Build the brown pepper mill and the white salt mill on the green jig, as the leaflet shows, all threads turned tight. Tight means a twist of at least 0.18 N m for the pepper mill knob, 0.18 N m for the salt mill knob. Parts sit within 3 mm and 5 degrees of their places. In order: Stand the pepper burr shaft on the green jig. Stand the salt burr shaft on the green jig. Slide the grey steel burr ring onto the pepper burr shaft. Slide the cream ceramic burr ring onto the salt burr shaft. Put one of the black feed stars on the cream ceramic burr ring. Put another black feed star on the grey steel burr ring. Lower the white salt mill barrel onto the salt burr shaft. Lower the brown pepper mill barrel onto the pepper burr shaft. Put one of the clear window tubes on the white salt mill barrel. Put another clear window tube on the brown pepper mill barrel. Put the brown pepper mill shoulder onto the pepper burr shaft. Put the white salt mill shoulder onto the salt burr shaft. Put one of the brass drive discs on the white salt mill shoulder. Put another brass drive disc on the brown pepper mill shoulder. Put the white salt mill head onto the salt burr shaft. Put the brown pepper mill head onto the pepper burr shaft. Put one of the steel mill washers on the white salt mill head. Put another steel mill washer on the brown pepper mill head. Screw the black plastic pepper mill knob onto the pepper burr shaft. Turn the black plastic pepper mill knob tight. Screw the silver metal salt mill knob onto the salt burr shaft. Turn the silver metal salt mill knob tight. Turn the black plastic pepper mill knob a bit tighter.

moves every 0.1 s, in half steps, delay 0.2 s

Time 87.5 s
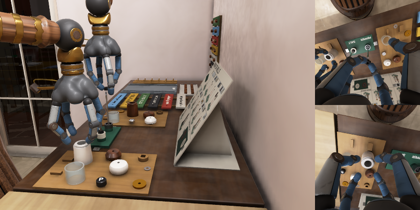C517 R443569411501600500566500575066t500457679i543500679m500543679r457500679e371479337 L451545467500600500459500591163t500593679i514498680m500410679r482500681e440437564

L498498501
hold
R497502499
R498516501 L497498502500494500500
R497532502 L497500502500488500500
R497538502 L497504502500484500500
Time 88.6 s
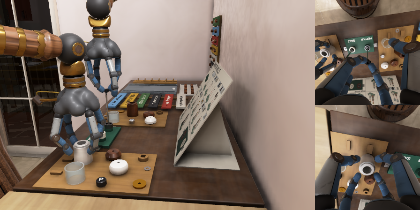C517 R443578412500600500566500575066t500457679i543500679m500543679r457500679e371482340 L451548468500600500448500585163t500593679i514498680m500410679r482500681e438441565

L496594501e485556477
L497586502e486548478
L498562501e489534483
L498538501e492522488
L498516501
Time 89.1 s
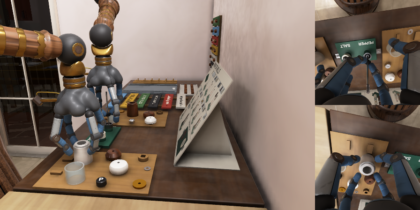C517 R443578412501600500566500575066t500457679i543500679m500543679r457500679e371482340 L451573468500600500448499585163t500593679i514498680m500410679r482500681e435454559

hold
hold
Rt500503500i498500500m500497500r502500500 Lt500488500i497502499m500503500r504500498
Rt500506500i495500500m500495500r504500500 Lt500483500m500508500
Rr504500500 L498496501t500481500m500512500
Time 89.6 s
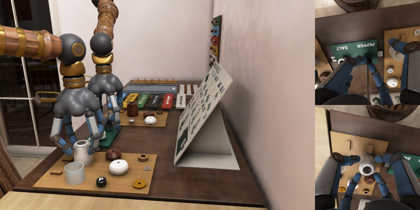C517 R443578412501600500566500575066t500457679i543500679m500543679r457500679e371482340 L451578468500600500448500585163t500593679i514498680m500410679r482500681e434457558

Rt500506500i495500500m500495500r504500500 L498492501t500486500m500512500
Rt500505500i495500500m500495500r504500500 L498478501t500488500m500512500
Rt500505500i495500500m500495500r504500500 L498460501t500488500m500512500
Rt500506500i495500500m500495500r504500500 L498434501t500488500m500512500e513464516
Rt500506500i495500500m500495500r505500500 L498412501t500489500m500512500e515452519
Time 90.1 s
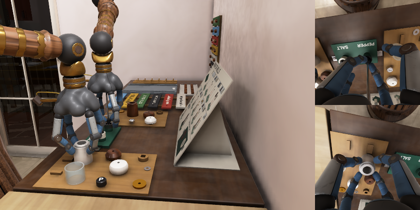C517 R443578411501600500566500575052t500465679i537500679m500536679r462500679e371482340 L451576468500600500448500585125t500569679i514500681m500424679r483500681e434456558

Rt500500499i495500500m500500499 L499402503t500494500m500512500e515446519
R498496501i500500499m500500499r505500500 L498402501t500499500i495500498m500507500r504500498e514446517
R498486504t500505498i497500498m500495498r502500499 L497416502t500492500i530500498m500514500r469501498e512454514
R500472507t500510497i491500496m500489496r508500496 L500434507t500498500i546500496m500505500r452501498e507464514
R502446521t500513496i485500494m500483494r513500494 L509468528i541500497r462500497e498480523
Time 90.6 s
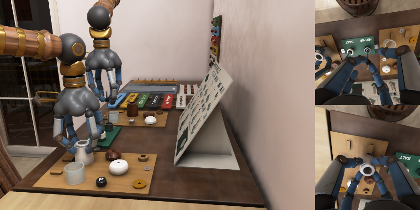C517 R443578412501600500566500575048t500468679i533500679m500535679r466500679e371482340 L451553468501600500448500585094t500555679i514500681m500441679r483500681e438443564

R503424534t500513495i484500493m500482493r515500493 L517500548i522500499r483500499e490492535
R504410543t500512495e542474506 L526526569498502501500i505500501r499500500e480502546
R506404549 L532540582i499500501r503500501e475508553
R507402551 L532548589500502500500e474510548
R505406554 L531548587500504500500
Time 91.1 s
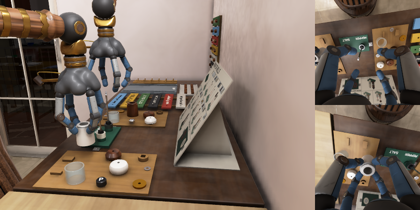C517 R444562418501600500566499575044t500471679i531501678m499534679r468500678e376478339 L455547477500600500448500586087t500553679i556500678m500447679r444500678e436438573

R507410558 L532548585
R508418564 L532548582502502499500
R510440570 L531546580502502499500e480510528
R510466570 L528542575500502500500e482508524
R507496558 L522532560499502498500e485510517
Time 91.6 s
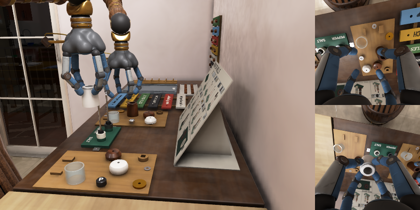C517 R446537433501600500566500575044t500471679i531501678m499533679r468500678e389472345 L464561501500600500451500587087t500553679i554500679m500446679r446500679e428442586

R504514538 L514520539
R499514517i486499494m501482492r514501494 L505508518
L499500503502500499500
hold
hold
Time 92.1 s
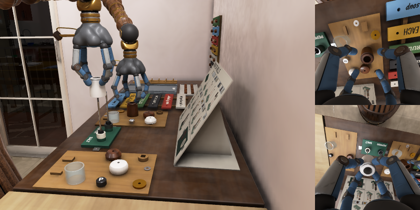C517 R448535447500600499566500575044t500471679i531501678m500533679r468500678e398472355 L470569515500600499452501588087t500553679i554500679m500446679r446500679e424443591

hold
hold
hold
hold
hold
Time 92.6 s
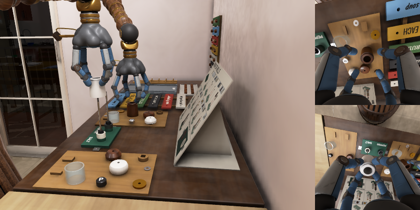C517 R448536446501600500566500575044t500471679i531500678m500533679r468500678e397472355 L470569515500600500452500588087t500553679i554500679m500446679r446500679e424443591

hold
hold
R498500497t500513494i486500494r513501495 L498498497
L497498495
R498498497
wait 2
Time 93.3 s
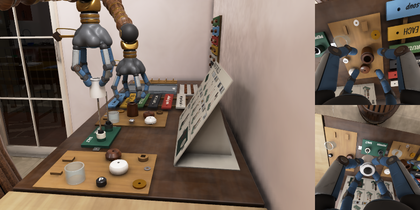C517 R448536446501600500566500575043t500471679i531501678m500534679r468501679e397472355 L470569515500600500452500588087t500553679i554500679m500446679r446500679e424443591

R495512496 L497514499t500496500i498500500m500503500r503500500
R494530494 L497532499t500494500i492500500m500509500r508500500
R497554495e492514503 L497540499t500494500i489500500m500510500r511500500
R498574497e490518507 L498536497t500494500i495500500m500505500r505500500
R499586498 L499522498t500495500i495500500m500504500r505500500
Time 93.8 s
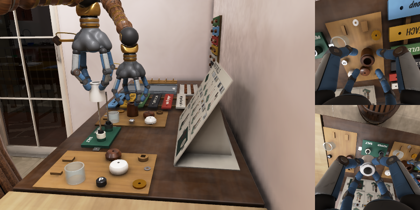C517 R448540446501600500566500575043t500471679i531501678m500534679r468501679e396474355 L470574514500600500452500588078t500549679i550500679m500451679r451500679e424446590

R499590498 Lt500496499i497500499m500504499r503500499
R496592498i487501495m500481492 Lt500494497i491500497m500510497r509500497
R496586498 Lt500498500i499500500m500501500r501500500
R497572499e492518517 Lt500501501m500498501
R497556499 L497498499i503500502
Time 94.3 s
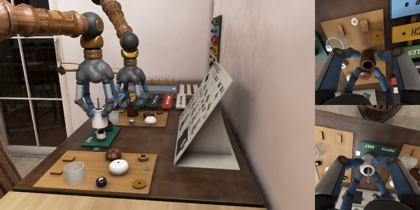C517 R448565445500600500566500575043t500471679i531501679m500534679r468501679e391481358 L470578514500600500452500588060t500540677i540500677m500461677r460500677e424449588

R499536498
R499520498
hold
hold
hold
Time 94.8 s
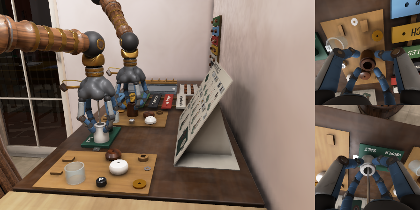C517 R448577445501600500566500575043t500471679i531501679m500534679r468501679e389485361 L470578514500600500452500588065t500542679i543500679m500458679r458500679e424449588

Rt500510496i490500496m501485494r509501496 Lt500497500i497500500m500503500r502500500
R497498499t500503499i497500499m500495498r503500499 Lt500495500i495500500m500505500r504500500
Rt500499500i501500500m500501500r499500500 Lt500495500i495500500m500505500r504500500
R497494499t500499500i501500500m500501500r499500500 Lt500495500i495500500m500505500r504500500
R497480499t500498500i502500500m500501500r498500500 Lt500495500i495500500m500505500r504500500
R499462498t500498500i502500500m500502500r498500500 Lt500495500i495500500m500505500r504500500
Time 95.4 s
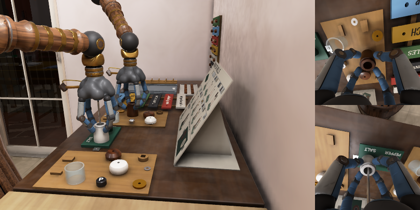C517 R448577445501600500566500575047t500470679i533501679m499535680r466501679e389485361 L470578514500600500452500588056t500537679i538500679m500462679r461500679e424449588

R499436498t500493499i505500499m500505499r495500499 Lt500495500i495500500m500505500r504500500
R496416498t500490500i508499500m500508500r492500500e520472482 Lt500499500i495500500m500501500r504500500
R497404499t500492500m500505500r494499500e525466484 Li499500499r505500500
R497404499m500502500e523468487 Lt500496498i495500498m500506498r504500499
R499416498e521472491 L498488497t500491496i490500495m500512495r509500496
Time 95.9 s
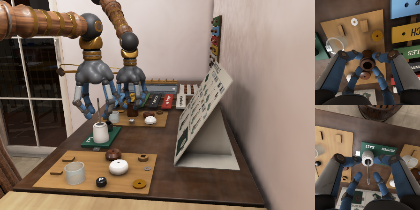C517 R448561445501600500566499575061t500461679i539501679m499541679r460501679e391481358 L470578514500600500452500588048t500533680i533500680m500466680r465500679e424449588

R498438494e514478493 L496472493t500488495i484500493m500517493r514500493
R495470474e498486482 L489450479
R495500448 L482432462500498500500m500516493
R493524428 L478420448500496500500e523462487
R493538413 L474416443501496502500e525458484
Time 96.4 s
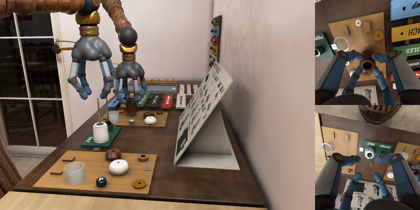C517 R448545442501600500566500575064t500459679i542500679m500542679r458500679e393475353 L469571511500600500452501588045t500532679i532500678m500467679r467500678e424446589

R493546409 L476414442501496502500e524462482
R492548412 L475416440500496500500e523466480
R492548415 L474418438e524468475
R493548413 L473422437501496502500e527470465
R493550413 L468430430499496503500e527480458
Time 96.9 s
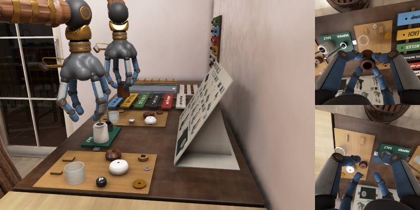C517 R446557418501600500566499575064t500459679i542500679m499542679r458500679e380476340 L462548496501600500448501586045t500532679i532500678m500467679r467500678e430435586

R495550415 L467440424498498501500e529482450
R493546416 L466462419500496500500
R494540422 L466486419
R494530439 L474506438
R495520460 L482516462498498501500
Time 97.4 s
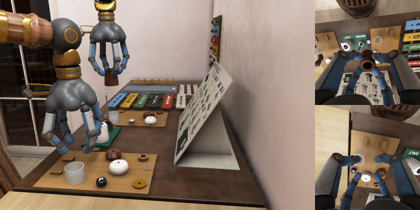C517 R445571395501600500566500575064t500459679i542500679m499542679r458500679e367475331 L454533475500600500445500584045t500532679i532500678m500467679r467500678e437429575

R496508483 L490512485
hold
hold
hold
hold
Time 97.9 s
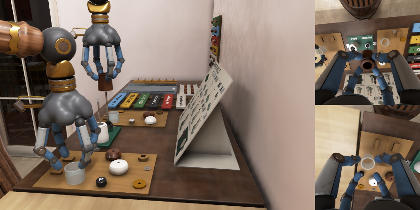C517 R445575387501600500566499575064t500458679i542500679m499542679r458500679e362475329 L451535468500600500444500583045t500532679i532500678m500467679r467500678e440433566

hold
hold
R498498501
hold
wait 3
R501498504 L498500504
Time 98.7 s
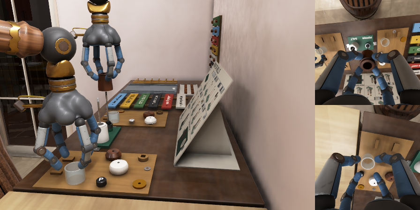C517 R445575387501600500566500575064t500458679i542500679m499542679r458500679e362475329 L451535468500600500445500583045t500532679i532500678m500467679r467500678e440433567

L499500506
R498498504
hold
hold
R498516501 L498512501e502504492
R497534502 L498532501e501514490
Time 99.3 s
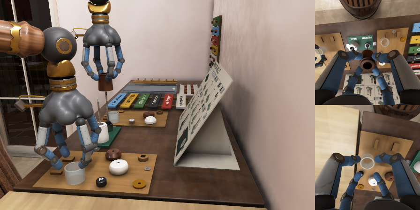C517 R445575387501600500566500575064t500458679i542500679m499542679r458500679e362475329 L451535468500600500445500583045t500532679i532500678m500467679r467500678e439433567

R497540502 L497556502e497532488
R498534501 L499574503e493544486
R499520503 L499584503e491550482
L498590504e488554482
L497592502e487554480
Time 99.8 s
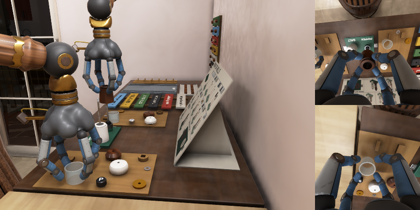C517 R445583387500600500566500575064t500458679i542500679m499542679r458500679e362479331 L451550468499600500445500583045t500532679i532500678m500467679r467500678e439439565

L497586502e487552477
L497572502e489544479
L498554501
L498534501
L497520502
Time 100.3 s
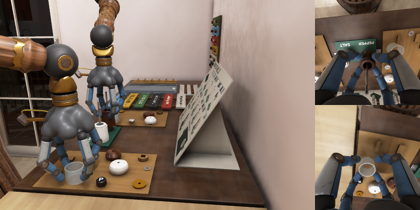C517 R445584388501600500566500575064t500458679i542500679m499542679r458500679e362479332 L451573468499600500445500583045t500532679i532500678m500467679r467500678e436453559

L498508504i486500494r514500493
hold
hold
Rt500504500i497500500m501496500r503500500 Lt500492497i490500496m500512495r511500495
Rt500506500i495500500m501494500r505500500 L498496501t500497499i496500499m500504499r504500499
Rt500506500i495500500r505500500 Lt500501500i501500500m500499500r499500500
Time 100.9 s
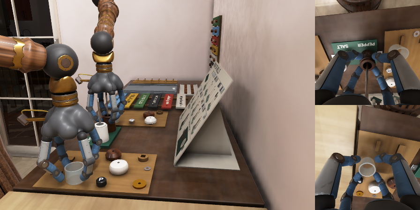C517 R445584388501600500566500575064t500458679i542500679m499542679r458500679e362479332 L451577468500600500445500583045t500532679i532500678m500467679r467500678e434456558

Rt500506500i494500500m500494500r505500500 L498492501t500501500i501500500m500499500r499500500
Rt500506500i494500500m500494500r505500500 L499478503t500502500i502500500m500498500r498500500
Rt500506500i494500500m500494500r505500500 L499460503t500502500i502500500m500498500r498500500
Rt500501500i494500500m500499500r505500500 L497434502t500506500i505500500m500495500r495500500e514462510
Rt500503499i498500499m500496499r501500500 L496414501t500507500i507500500m500494500r494500500e517448515
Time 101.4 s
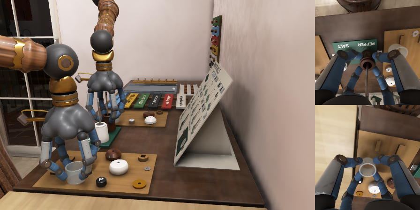C517 R445584388501600500566500575048t500467679i535500679m500535680r465500679e362479332 L451575468500600500445500583050t500534679i534500679m500465679r465500679e434455559

Rt500507497i493500497m500490496r507500497 L498402501e515446516
R498498501t500511495i487500494m500485493r512500494 L499402503e513448516
R499488503t500513494i484500492m500482491r515500492 L499416506e510454515
R498476508m500482492r514500493 L497438514
R499460527m500483493r514500494 L497468540501502502500
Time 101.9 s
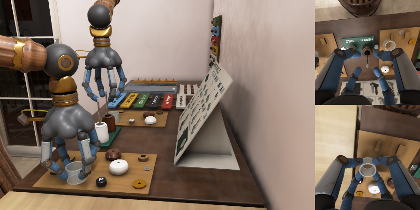C517 R445584388501600500566500575045t500469679i533500679m500533680r467500679e362479332 L451552468500600499444501583063t500541679i541500679m500459679r459500679e438442564

R501448549e530488506 L498496566500504500500
R503438567 L497524583500506500500
R503434574 L498546588500506500500e471508557
R503432577 L499566575500506500500e474520541
R503432574 L498580559e478532524
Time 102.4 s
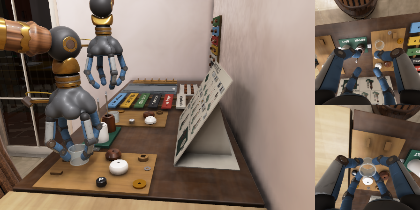C517 R445572397501600500566499575045t500469679i532500679m500533679r468500678e367476332 L451546481500600500447500585063t500541679i541500679m500458679r459500679e435437576

R503434574 L497588540500504500500e481542508
R503434574 L498586525500506500500
R503436577 L497568514
R502438580 L497546507502502499500
R503440582e560488544 L498522501
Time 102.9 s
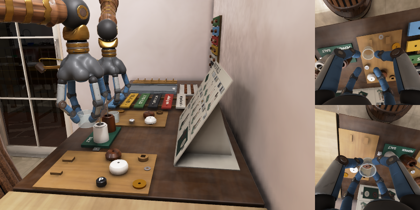C517 R447554418501600499566500575045t500469679i532500679m500533679r468500678e379475338 L451568495500600499451500587064t500541679i541500679m500458679r459500679e428446583

R503444582e561486549
R503458577e553492551
R502478568e542498549
R501502545
R500518522
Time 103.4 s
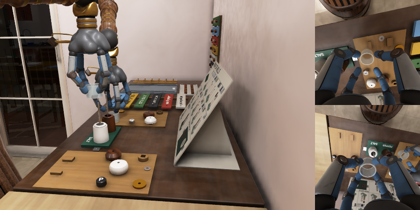C517 R448539440501600499566500575045t500469679i532500679m500533679r468500678e394472351 L451575496500600500452500588064t500541679i541500679m500458679r459500679e427449581

R497516507
hold
hold
hold
hold
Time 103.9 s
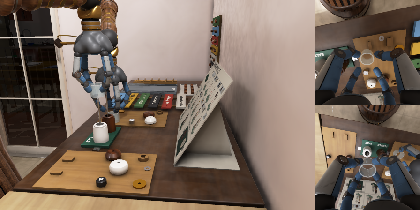C517 R448541446501600500566500575045t500469679i532500679m500533679r468500678e397473356 L451575496500600500452500588064t500541679i541500679m500458679r459500679e427449581

hold
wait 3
R498498497 L498498497
hold
hold
hold
